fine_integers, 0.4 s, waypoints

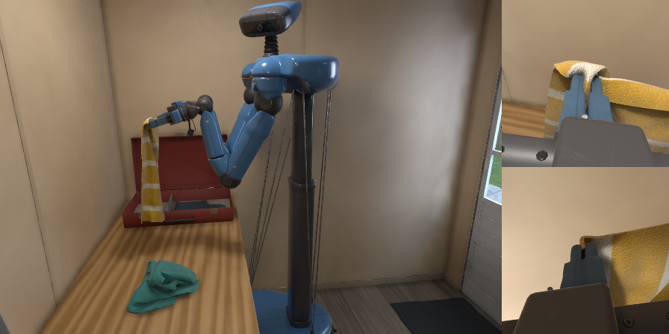R 547 -91 596, 96 0 -29, -29 -1 -96, 2. L 548 112 595, 96 0 -29, 0 -100 0, 7. Base. Camera 298 1511 785, -11 -96 -27, -99 12 -2
54656,-9099,59566,-14262,14144,-10615,243,54779,11203,59463,-25192,26,-18765,653,0,0,0

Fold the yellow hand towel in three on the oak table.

54652,-9129,59580,-14240,14144,-10646,11,54771,11234,59479,-25174,4,-18773,773,1,-3,0
